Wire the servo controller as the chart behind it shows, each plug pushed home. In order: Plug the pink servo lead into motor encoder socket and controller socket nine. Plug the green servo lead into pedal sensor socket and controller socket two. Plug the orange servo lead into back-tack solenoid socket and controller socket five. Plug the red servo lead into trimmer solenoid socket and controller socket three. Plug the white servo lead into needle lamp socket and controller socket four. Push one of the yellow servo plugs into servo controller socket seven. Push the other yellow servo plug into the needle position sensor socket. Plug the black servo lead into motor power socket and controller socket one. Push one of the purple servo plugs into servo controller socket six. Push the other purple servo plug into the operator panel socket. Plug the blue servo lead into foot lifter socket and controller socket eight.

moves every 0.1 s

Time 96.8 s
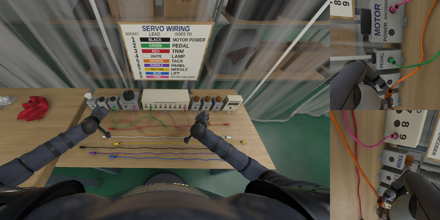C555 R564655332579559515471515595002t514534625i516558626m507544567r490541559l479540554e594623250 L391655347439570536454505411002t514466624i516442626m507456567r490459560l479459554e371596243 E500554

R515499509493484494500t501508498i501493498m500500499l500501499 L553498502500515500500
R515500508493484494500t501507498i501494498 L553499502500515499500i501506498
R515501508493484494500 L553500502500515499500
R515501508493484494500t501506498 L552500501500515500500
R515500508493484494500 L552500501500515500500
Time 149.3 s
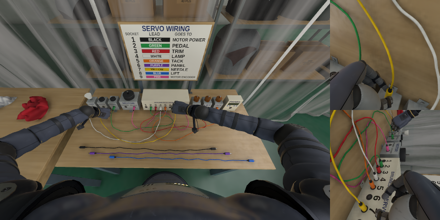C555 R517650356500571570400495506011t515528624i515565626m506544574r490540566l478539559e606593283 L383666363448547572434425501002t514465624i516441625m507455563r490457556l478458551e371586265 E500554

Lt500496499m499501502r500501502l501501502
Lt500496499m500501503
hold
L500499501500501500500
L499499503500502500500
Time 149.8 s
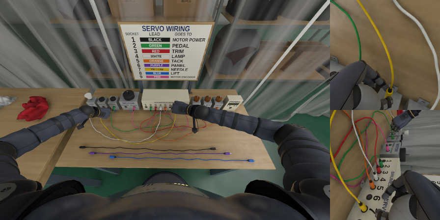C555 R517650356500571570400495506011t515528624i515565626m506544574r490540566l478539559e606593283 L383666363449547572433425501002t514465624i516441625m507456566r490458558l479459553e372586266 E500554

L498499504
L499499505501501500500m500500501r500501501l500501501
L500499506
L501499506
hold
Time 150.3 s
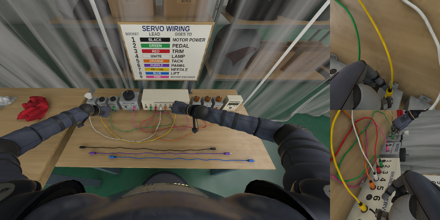C555 R517650356500571570400495506011t515528624i515565626m506544574r490540566l478539559e606593283 L383666366450546573433425502002t514465624i516441625m507456567r490459559l478460554e372586267 E500554

hold
Lt500495498i500505498
Lt500496499i500504499
Lt500495498i500506498
L499500501t501491498i502510497m500500499r500499499l501499499
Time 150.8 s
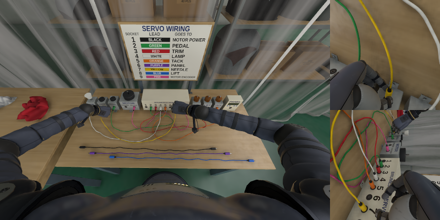C555 R517650356500571570400495506011t515528624i515565626m506544574r490540566l478539559e606593283 L383666366450546573433425502001t514465623i516441625m507456567r490459559l478460554e372586267 E500554

Lt501490497m500499498r500499498l501499498
Lm500500497r500499498
L500500502t501488496i502513495m500499497r500499498l500499499
L500500503t500490497i501511496r500499498l500499499
L500499505t501488496i502513495
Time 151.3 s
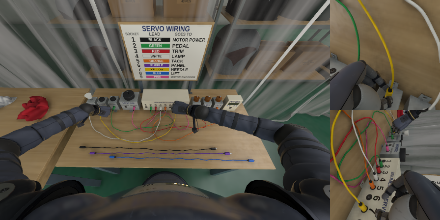C555 R517650356500571570400495506011t515528624i515565626m506544574r490540566l478539559e606593283 L383666367450546573434425502001t514464623i516441625m507455563r490457556l478458551e373586268 E500554

L501499506t501485495i502515495
L501499508t501483494i502517494
L501499509t502480493i503519492
L501499509t502478491i504522490
L501499510t501477491
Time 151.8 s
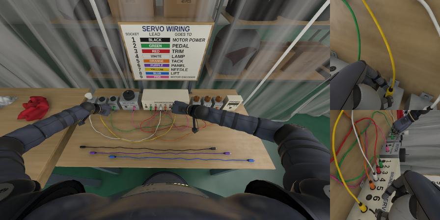C555 R517649356500571570400495506011t515528624i515565626m506544574r490540566l478539559e606593283 L383666369450547573434425502000t515464624i518442625m507455563r490457556l478458551e374587270 E500554

L501499511i502522490
L501498511
hold
hold
hold
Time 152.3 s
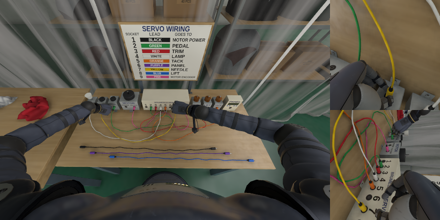C555 R517649356500571570400495506011t515528624i515565626m506544574r490540566l478539559e606593283 L383666370450547573434425502000t516464624i517442625m507455563r490457556l478458551e374587271 E500554

L500500504t500488496i502511496
L501500502t500501500i500501500
R502501499500502500500 L503496499501499499500t500501500i500499500
R505501495500504500500 L507491495501498499500t499502500i499497500
R507500491500506500500 L512484488501497499500t500504500i500496500
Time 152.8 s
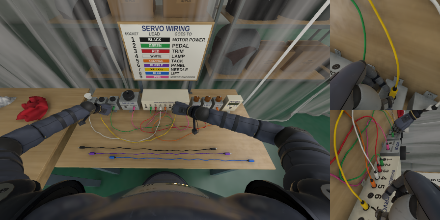C555 R518650354503571570401495510011t515528624i515565626m506544574r490540566l478539559e607595280 L386663368449546572433426500004t516466624i517440625m507455563r490457556l478458551e373586268 E500554

R509500488500508500500 L515478484503494497500t500505500i499495500m500502503r500502503l500502502
R511501485500511500500 L510480479504490495500t500504500i499496500m500501503r500503504l501502503
R513501483500512499500 L505486477506487494500t499503500m500502507r500502507l501502506
R515501482500514499500 L499493477507485493500m499500507
R517501482500515500500 L496498478507485493500r500500504l500500503
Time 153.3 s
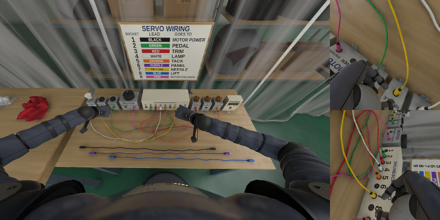C555 R525650347517571568404495529011t515528624i515565626m506544574r490540566l478539559e608602270 L389655357440546566428433480010t515471624i516435625m507457570r490460563l479461557e368584259 E500554

R517502481501515500500 L494500479507485493500m500499503l500500502
R517502481501515500500 L494499479507485493500i499500500m500500502r500500502l500500502
R517501481500515499500e501508482 L494499479507485493500m500500502
R516501481500515499500e501507485 L493500478507485492500
R516501481500515500500 L493500479507485492500e495494486
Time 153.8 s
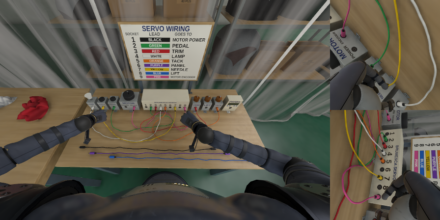C555 R536651335537571560418495557011t515528624i515565626m506544574r490540566l478539559e609608258 L384655344429548552430450450011t515472624i515435625m506457574r490460566l479461559e365583249 E500554

R516502481500515500500 L493499479507485493500
R516502482500515499500 L493499479507484493500
R516502482500515499500 L493500478507484493500
R516501482500515499500 L493499478507485493500
R516501482500515500500 L493499479507485493500
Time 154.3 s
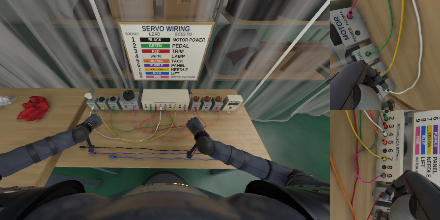C555 R545652324552571547437495577011t515528624i515565626m506544574r490540566l478539559e608612249 L380655332423552537442467425011t515472624i515435625m506457574r490460566l479461559e363579242 E500554

R516502482500515500500 L493499479507485493500
R516502482500515499500 L493499479507485493500
R517502483500515499500 L493499479507485493500
R517502483500515499500 L492499479507484493500
R517503482500515499500 L493500478506484493500
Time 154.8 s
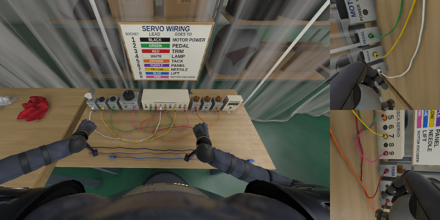C555 R555653314563571531461495592011t515528624i515565626m506544574r490540566l478539559e606615242 L376654319422559521463485408011t515472624i515435625m506457574r490460566l479461559e361575237 E500554

R518505481500515500500 L492501478506485493500
R519508480500515500500 L492504478507485493500
R520510479500514499500e501500488 L493508477507485493500
R520513479500513499500 L494511477506486493500
R519514481500512499500 L495513478506487494500
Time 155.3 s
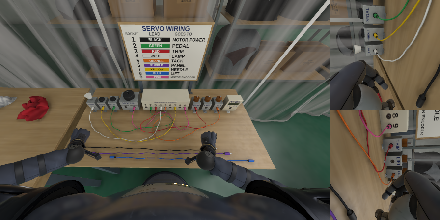C555 R566658302569571513486495599011t515528624i515565626m506544574r490540566l478539559e606616234 L372658307427567509488500401011t515472624i515435625m506457574r490460566l479461559e360573235 E500554

R516513484500510500500 L496513481505488495500
R512510487500508500500 L496510486503491496500
R507505493 L498505493
R502502498 L500502498
L500501500500500500500
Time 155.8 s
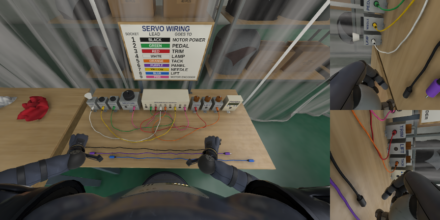C555 R570662297570571507496495600011t515528624i515565626m506544574r490540566l478539559e607615230 L371662301429571504499505400011t515472624i515435625m506457574r490460566l479461559e361575233 E500554

L500500500
hold
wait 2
R501509500 L499509500
R501519501500501500500 L498518500
R500523501 L498522500
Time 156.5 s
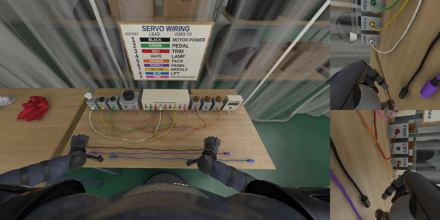C555 R570666298571571506496495600011t515528624i515565626m506544574r490540566l478539559e606616230 L370666301429571504499505400011t515472624i515435625m506457574r490460566l479461559e362578232 E500554

R500522500 L498522499
R500518500 L499518499e505513500
R500513500 L500513500
R500507500 L501506501
hold
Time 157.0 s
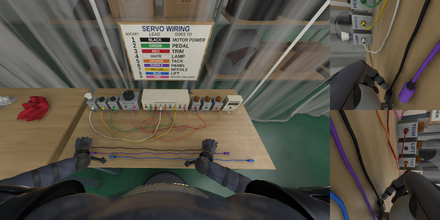C555 R570674298571570506496495600011t513529624i515565626m506544574r490540566l478539559e603618229 L370674302429570504499505400011t513472624i515435625m506457574r490460566l479461559e364585231 E500554

Rt503499501 Lt503501501
Lt503500501
Rt504502501i501494500 Lt503495499i501505499m500500499r500500499l500500499
R502501500t503504501 Lt504490498i502510498m500500497r500500497l501500497
Rt503505500i501493499 Lt504489497i502511497
Rt503506500i501492500 Lt503492498m500500497r500500497l501499497
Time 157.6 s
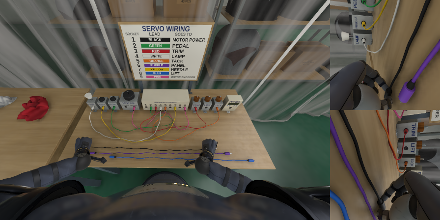C555 R570674298571570506496494600006t513532625i515560626m506544574r490540566l478539559e603618229 L370674302429570504499505400002t514465623i516440624m506457571r490460563l479461557e365585231 E500554

Rt503507500i501493500 Lm500500497r500500497
Rt502504500 Li501507498m500500497l500500498
Rt502506498i501494497 Lm500500497r500500497l500500498
Rt503510497i502489496m500500497r500500498l501500498 Lt502494499m500500497l500500498
Rt503513495i502486494r500500497
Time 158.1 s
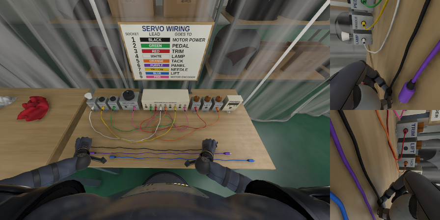C555 R570674298571571507496494600002t513534625i516559626m506544573r490540565l479539559e603618229 L370674302429570504499505400001t514465623i516440624m507456567r490460559l479460553e364585231 E500554

Rt503512496m500500497l501500497 L500501499i501507498m500500497r500499498l500499498
Rt503512496i503485495m500500497r500500497
Rm500500497r500500497l500500498
R500500499m500500497l500500498 L500499500t502493498i501508498m500499499r500499499l500499499
R500492499499498500500m500500497r500500497l500500498 L500491500499502500500
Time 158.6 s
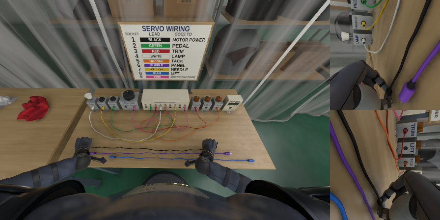C555 R570673298571571507496494600002t514534624i517558626m506544568r491540560l479539555e603618229 L370673301429571504499505400001t514465623i516440624m507456563r490458557l478458551e364585231 E500554

R498482500499496500500e509493504 L501481501499504501500t502495498i501507498m500499499r499499499
R490474506500493500500t501509498i500490497m500500497r499501497l500501498e507494508 L507473506498508502500t500498499i500503499r499499499
R479471512500489500500t501506499i500493498r499501499e501499511 L513471513497512503500t500499500i500502500m500500502r500499501l501501501
R468474517500487500500m500500499r499502500l500501499e494505515 L518474519497515504500r500500502l501501502
R461478521500485500500t501508498m500500501l500501501e488510519 L521478523496516504500m500500503
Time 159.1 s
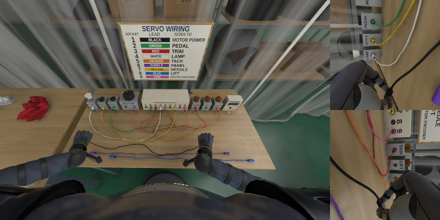C555 R559660304568570520478495597003t514533625i516557626m506544565r490542558l478541552e605617234 L376660308428567516478499402003t514466624i516440625m507456564r490458558l479459552e361574234 E500554

R458482523500484500500r500501501l500500501e485511521 L522483524496517504500t500496499i500503499r500501502l500500502
R457486523500483500500e483511522 L522488522496517504500i501504499
R456492521500483500500e482510522 L522493520496517504500t500495499i501505499
R455496521500483501500t502509497i501492497e481508522 L523497520496517504500t501494498i501506498m500500499r500499499l500500499
R454498521500483501500t502510497i501491497e481507523 L523499520496517504500t501492498i501507498m500500498r500499498l500500498
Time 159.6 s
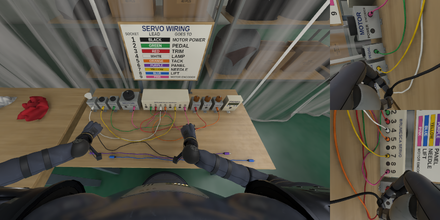C555 R535654317559570540448495585003t514533625i516557626m506545566r490542559l478541553e595623246 L389655321430563534449489415002t514465623i516441625m507455565r490458559l478459553e361576237 E500554

R454500520500482501500t502511497i502489497m500500499r500500499l500501499 L522500519496517504500t501491498i501508498r500499498
R454501521500482500500t502512497i502488496m500500498r500501498l500501498 L522501519496518504500t501490497i501509497m500500498r500499498l500499499
R455500521500483500500t502513496i502487495 L522500520496518504500t501491497l500499499
R455500521500483501500t502514496i502487495m500500498r500501498 L523500520496517504500t501490497i502510497
R455500521500482501500e482497527 L523500520496517504500
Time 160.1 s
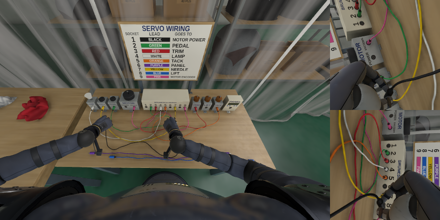C555 R509654330543570557424495564002t513533625i516557626m506545563r490543557l478542551e584625259 L402655332439561550426477437002t514465624i516441625m507455563r490457556l478458551e363581242 E500554

R455500521500483501500e482495529 L522500520496517504500
R455501521500483501500 L522500521496517504500
R455501521499483501500 L523500520495518504500
R455500522499483501500 L523500520495518504500
R456502523500483501500 L521502521496517504500
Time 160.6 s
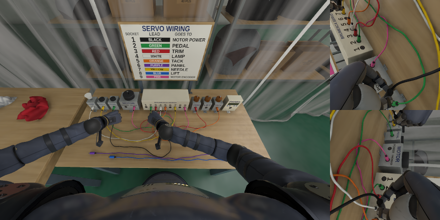C555 R486654341525570566408495540002t513534625i516557626m506545563r490543556l478542551e572622275 L414655343451561562413468463001t514465624i517441625m507455563r490457556l478458551e366585252 E500554

R458506524500482501500 L520506523496517504500
R462513526499482501500 L518513524495517504500
R467520528499482501500 L516519525495517504500
R474523527500484501500 L513521525496515503500
R482520525500487501500 L509519523497513502500
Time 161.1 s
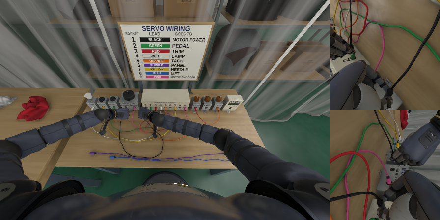C555 R465662355503570571400495509002t513534625i516557626m506545563r490543556l478542551e560614289 L423663356467564570409459494001t514465624i517441625m507455563r490457556l478458551e373587267 E500554

R490512521 L505512520499508502500
R497505517500497501500 L502504516500503501500
R501501509t502512496i501489496 L502500508t502491498i500508497
Rt502508498i501493498 Lt502495499i500505498
R501500500t502507498i501494498m500500502r500499501l501500501 Lt502496499i500504499m500500502r500501501l501501501
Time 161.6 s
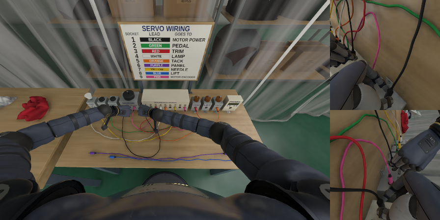C555 R462665362497570571400494501003t514533625i516557626m506545563r490543556l478542551e556609294 L425666363471564571409458501002t514465624i516441625m507455563r490457556l478458551e377587274 E500554

Rt502508498r500499502 L500500500t501496499r500501502l501501502
Rm500500503r500499502l501499502 Lm500500503
L500500500t500496499
hold
R500500501499501500500 L500499500499500500500
